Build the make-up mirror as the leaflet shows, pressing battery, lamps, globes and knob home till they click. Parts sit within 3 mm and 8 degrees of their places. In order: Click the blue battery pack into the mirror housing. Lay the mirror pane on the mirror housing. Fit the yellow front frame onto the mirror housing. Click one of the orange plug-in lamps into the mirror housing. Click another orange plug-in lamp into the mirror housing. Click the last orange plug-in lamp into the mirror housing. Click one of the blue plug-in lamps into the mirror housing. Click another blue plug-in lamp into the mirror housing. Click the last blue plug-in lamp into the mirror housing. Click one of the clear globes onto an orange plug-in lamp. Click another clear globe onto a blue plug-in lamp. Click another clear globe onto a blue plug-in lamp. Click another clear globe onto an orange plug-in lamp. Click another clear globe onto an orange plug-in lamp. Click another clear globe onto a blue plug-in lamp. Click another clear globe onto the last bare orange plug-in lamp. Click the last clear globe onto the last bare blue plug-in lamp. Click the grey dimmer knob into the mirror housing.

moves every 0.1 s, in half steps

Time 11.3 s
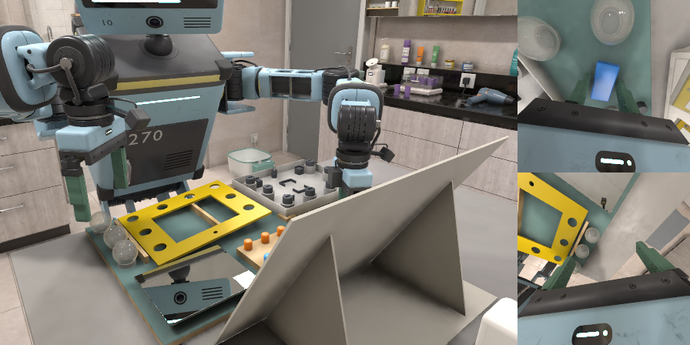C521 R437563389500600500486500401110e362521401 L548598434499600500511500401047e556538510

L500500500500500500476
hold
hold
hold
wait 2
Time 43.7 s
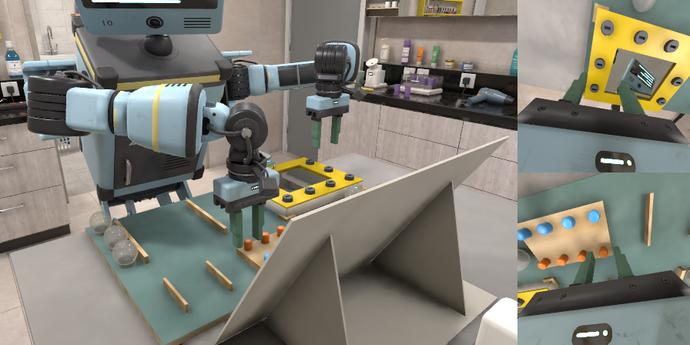C521 R494591403500600500420500440032e418530408 L544573491500600500420500441058e565534563

R500516500
hold
hold
hold
R500498500502500499475
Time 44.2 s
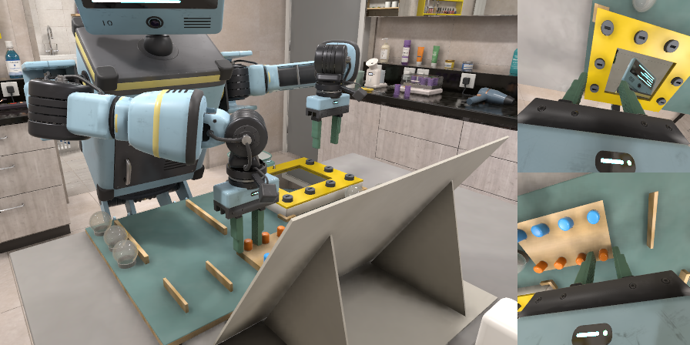C521 R494593403501600500420500440032e418531408 L544573491500600500420500441058e565534563

hold
hold
R500502500
hold
hold
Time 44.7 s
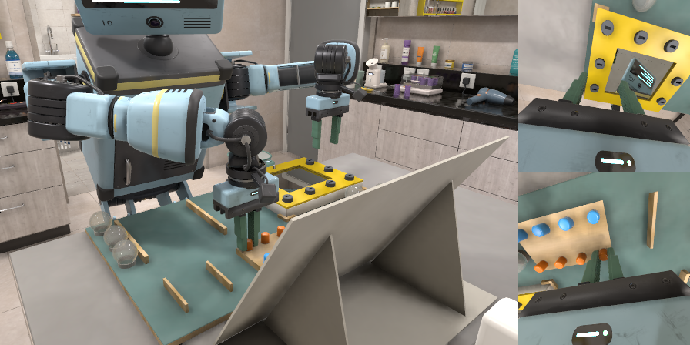C521 R494593403501600500420501440015e417531408 L544573491500600500420500441058e565534563

R500482500
R500460504
R505440522e500462506 Le498500501
R509432544
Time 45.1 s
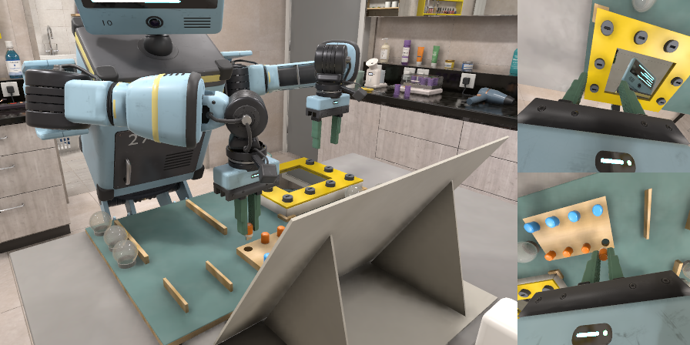C521 R495584406501600500420501440015e417527409 L544573491500600500420500441058e565534563

R514440572
R519458594
R521472604
R520480608e531476528
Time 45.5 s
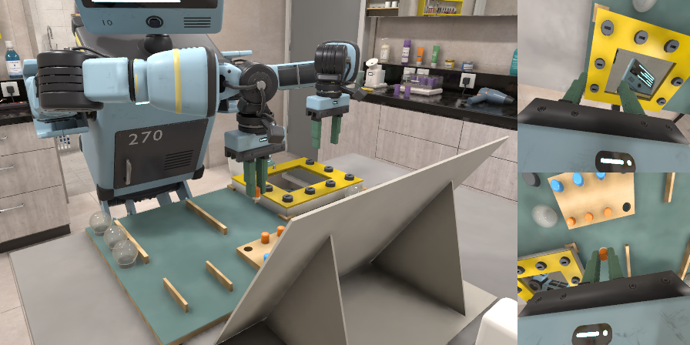C521 R499575426501600500420501440015e422520413 L544573491500600500420500441058e565534563

R520488608e534480531
R520494608e538484534
R521500606
R519506600
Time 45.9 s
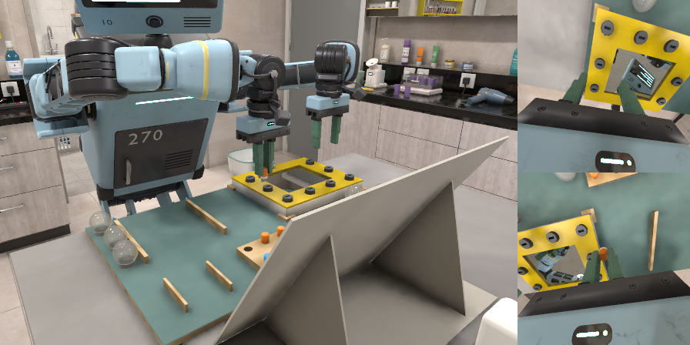C521 R503575450500600500420500440015e430516420 L544573491500600500420500441058e565534563

R516514582
R511520560
R506528532
R502530510
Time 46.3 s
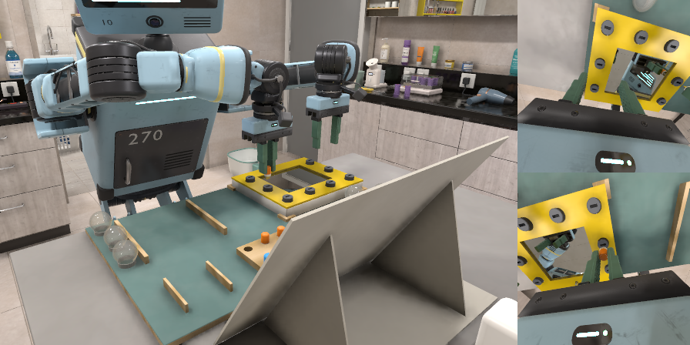C521 R505580460500600500420500440015e436518426 L544573491500600500420500441058e565534563

R500520500
R500508500
hold
hold
hold
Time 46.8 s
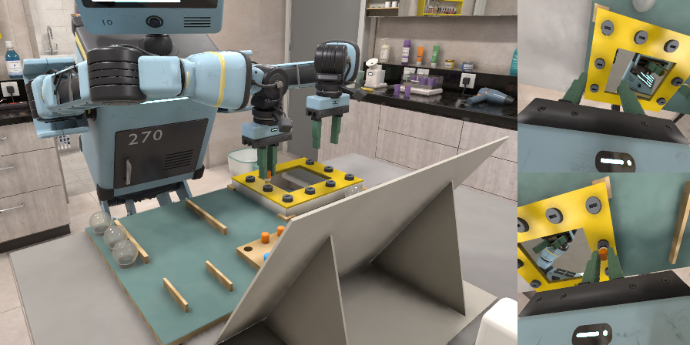C521 R505581460500600500420501440015e436520425 L544573491500600500420500441058e565534563

R500506500
R500512500e500502500
R500518500e500502500
R500518500
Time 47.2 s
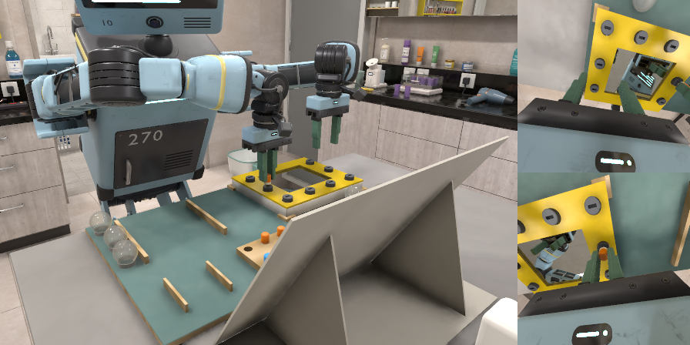C521 R505584460501600500420501440015e437520425 L544573491500600500420500441058e565534563

R500516500
R498514501
R498510501
R498508501
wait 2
R498504501500498500517
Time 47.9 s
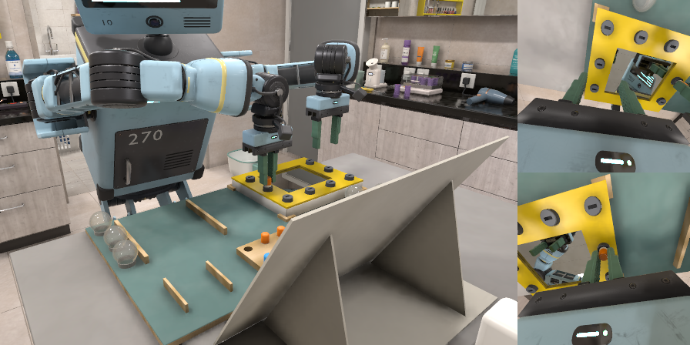C521 R505585460501600500420501440015e437521425 L544573491500600500420500441058e565534563

R500500500
hold
hold
R500498500
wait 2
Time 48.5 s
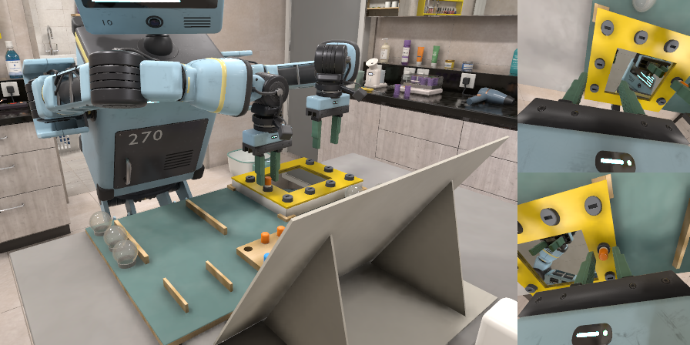C521 R505585460501600500421501439032e437521425 L544573491500600500420500441058e565534563

hold
R500484500 L491500484500500500475
R497468497 L483502464
R480456482 L471504438
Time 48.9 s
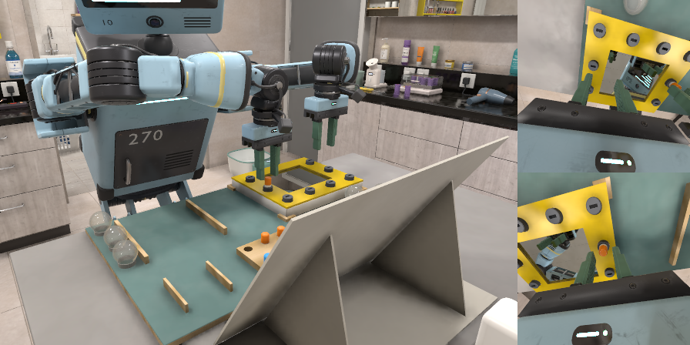C521 R505581460501600500421501439032e436520425 L542573486500600500420500440034e565534559

R458456465 L460504421
R438464449e436470455 L452504409e497486398
R426480439 L451506406e490486394
R421490437 L450506404e483490395
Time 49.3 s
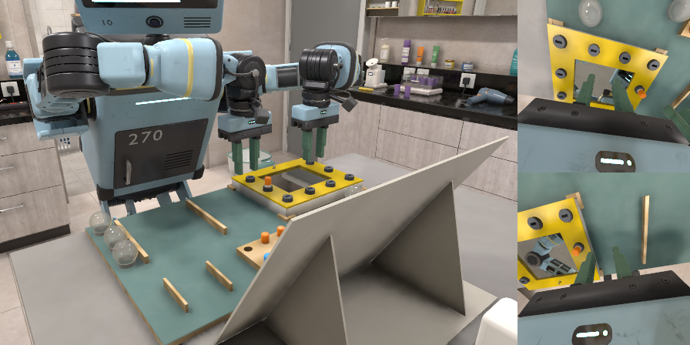C521 R491574449501600500421501439032e423514416 L532574467500600501420500441033e565531538

R421494437 L450506404
R420496435498502501500 L451506406
R421498437 L451508406
R421500437e411504467 L451510406
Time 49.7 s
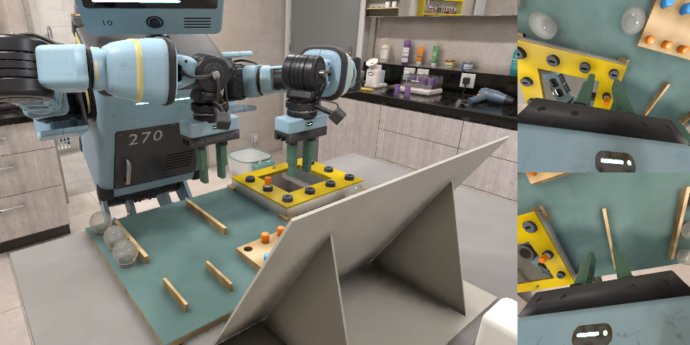C521 R474574435501600499420501439032e404514406 L521575446500600501420500441033e558531515

R423502438501500502500e411504473 L451510406
R433502447e423504481 L451512406
R446502457e442504489 L454514407
R459502467 L454518408
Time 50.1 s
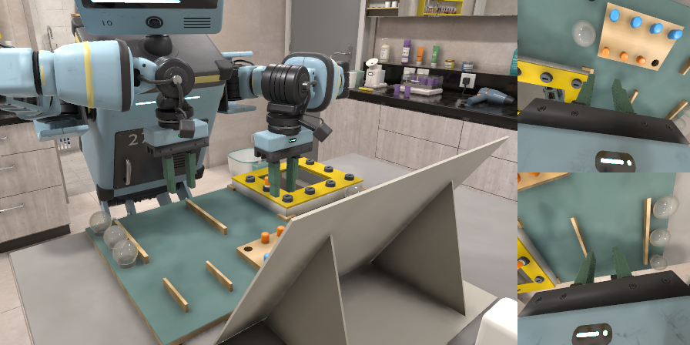C521 R460574424501600500420501440032e387515402 L511578426499600501420500441033e546531496

R469502476501502502500 L455520410
R481502486 L460526421e432506439
R493500494 L469530439
R499500498 L484532466
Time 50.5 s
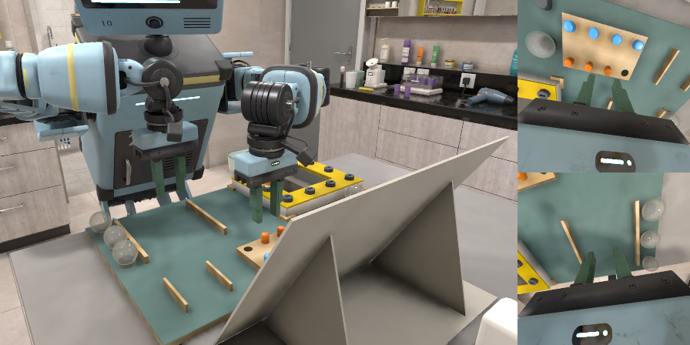C521 R457574422500600500420500440032e382516401 L503584410499600501420500441033e531533482

R500500500 L496532484
L500522496
L500512500
hold
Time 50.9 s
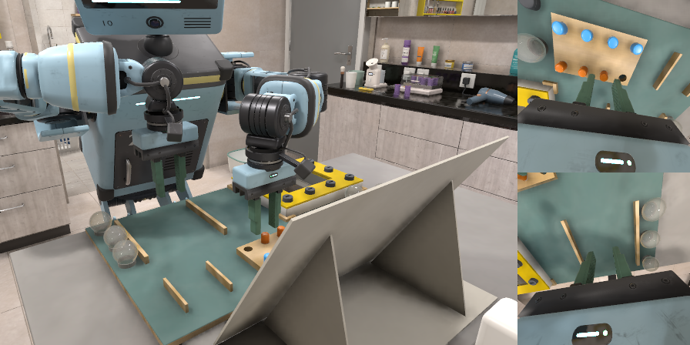C521 R457574422500600500420500440032e382516401 L502588409499600500420500441033e530536481

hold
hold
L502510499498500501500
L503522497497500499500
L504528498
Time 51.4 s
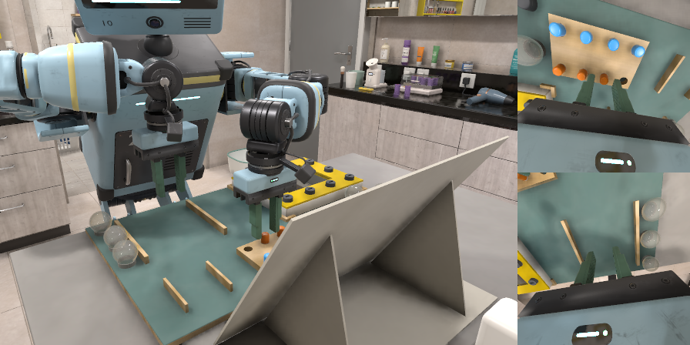C521 R457574422500600500420500440032e382516401 L503591409500600499420499441033e530537481

L500526500
L500516500
L500506500
hold
hold
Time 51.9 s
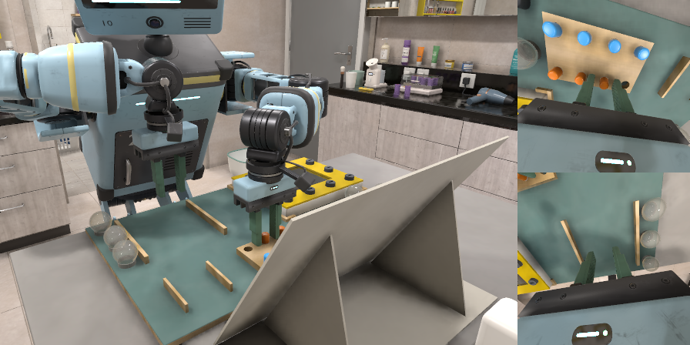C521 R457574422500600500420500440032e382516401 L503594409500600499420499441033e530539481

L500500500500500500474
hold
hold
hold
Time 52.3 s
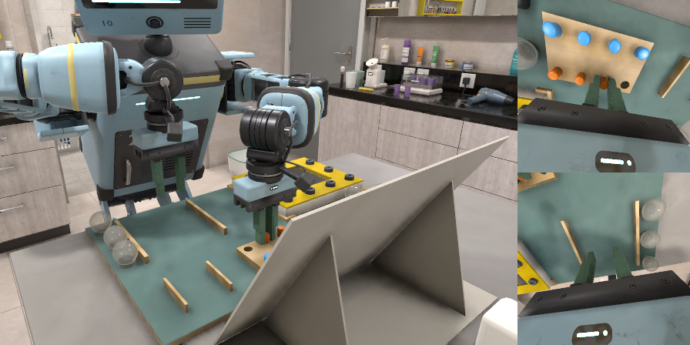C521 R457574422500600500420500440032e382516401 L503594409500600499420499441015e530539481

hold
hold
L500482500
L503464501
L509442511
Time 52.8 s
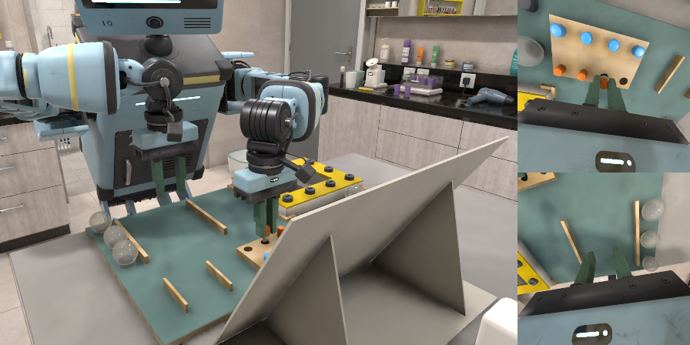C521 R457574422500600500420500440032e382516401 L503589409500600499420499441015e530537481

L518432527e527462524
L531442554e550464542
L545462579e569478563
L553476589e574486576
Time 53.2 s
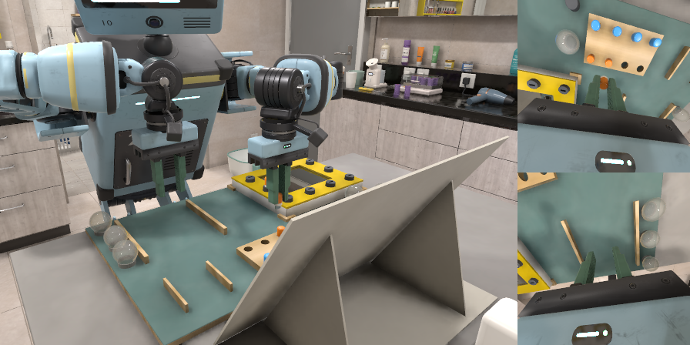C521 R457574422500600500420500440032e382516401 L511578422500600498420499441015e541531490

L555484592
L553488593
L553492593
L554498590
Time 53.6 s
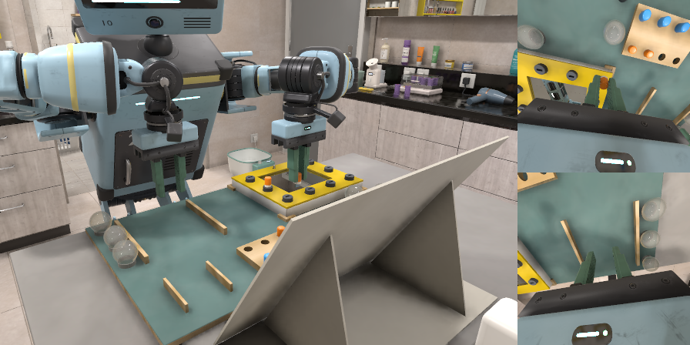C521 R457574422500600500420500440032e382516401 L522575442500600498420499441015e555530509

L551504587
L539512570
L528518549e518504551
L517526526
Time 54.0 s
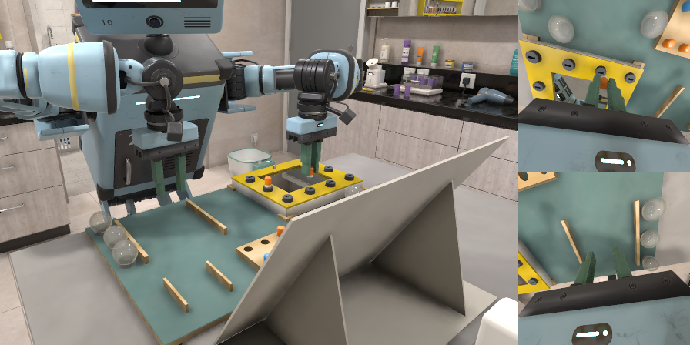C521 R457574422500600500420500440032e382516401 L530578456500600499420499441015e562532524

L506528509
L501522502
L500508500
L500502500
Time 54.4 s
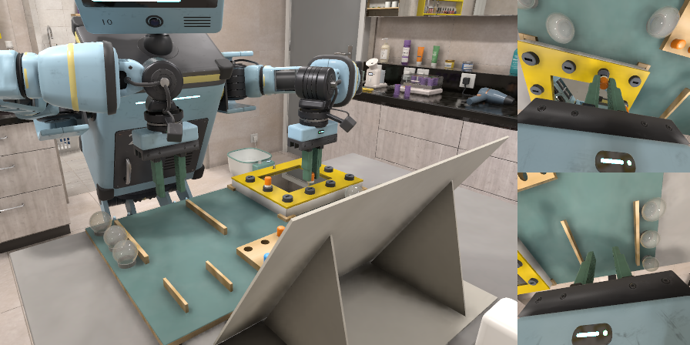C521 R457574422500600500420500440032e382516401 L530582456500600499420500441015e562534526

hold
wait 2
L500506500
L501512502
L501518502
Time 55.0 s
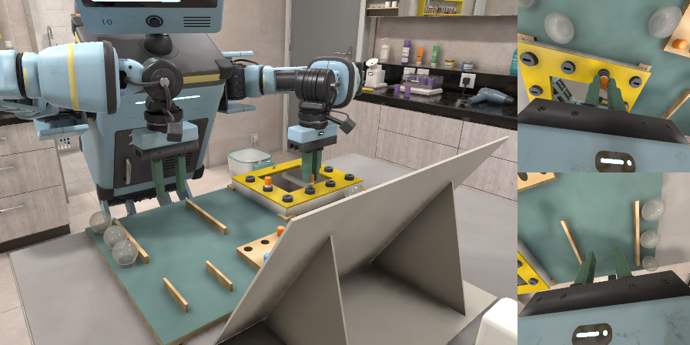C521 R457574422500600500420500440032e382516401 L531583456500600499420500441015e563535526

L500518500
L500518500
L500514500
L500510500
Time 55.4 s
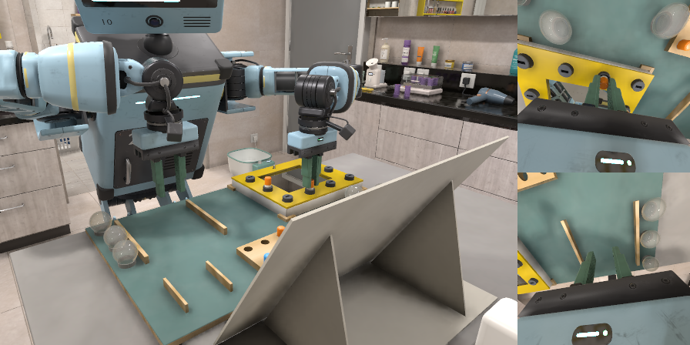C521 R457574422500600500420500440032e382516401 L531586456500600499420500441015e563536526

hold
hold
L500504500501500502517
L500502500
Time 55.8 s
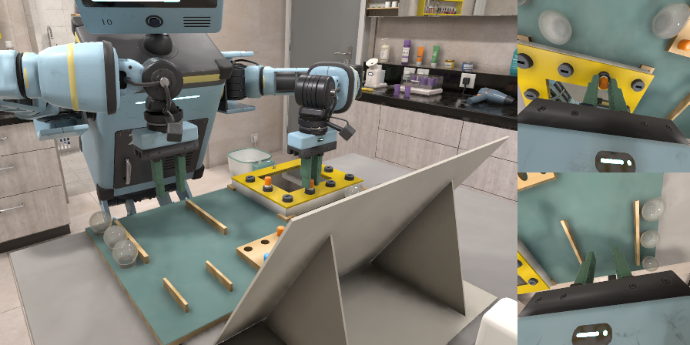C521 R457574422500600500420500440032e382516401 L530586456500600499420499441026e563536526

L499500498500500500500
hold
L500498500
hold
hold
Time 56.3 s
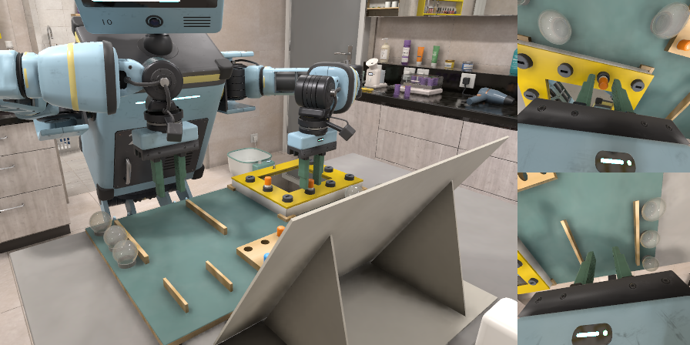C521 R457574422500600500420500440032e382516401 L530586456500600499420499441032e563536526

hold
L500482500
L498464494
L486452471
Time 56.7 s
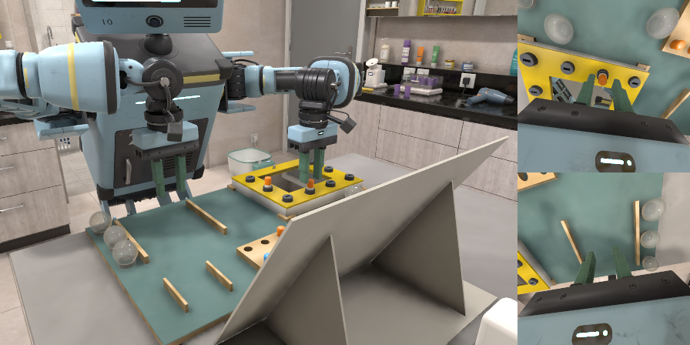C521 R457574422500600500420500440032e382516401 L530581455500600499420499441032e562535526

L473454444
L461472419e465478419
L455494406e454488407
L454512402e447500407
